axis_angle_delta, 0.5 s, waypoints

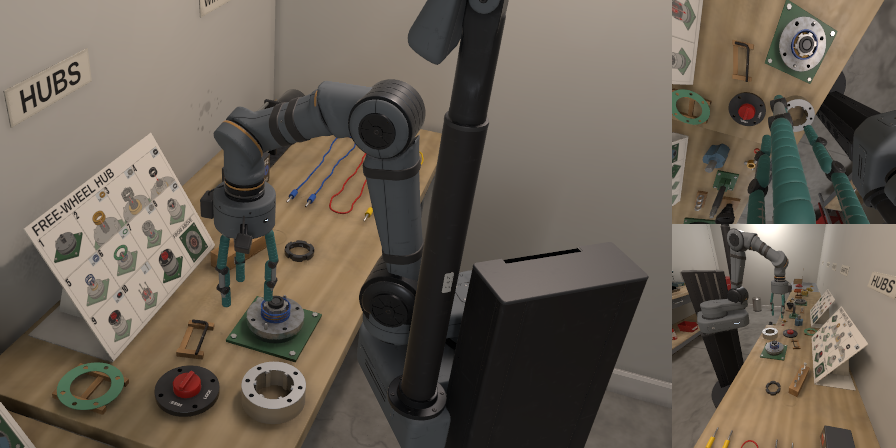R 242 364 204, 0 0 -100, 48 -88 0, 68. Base. Camera -753 587 1013, 78 -30 -55, -32 -95 7

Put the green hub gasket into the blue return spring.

position: 0.2 0.0 -0.1; rotation: 0.33 0.94 0.10 0.1
base: -1.5 1.0 5.0
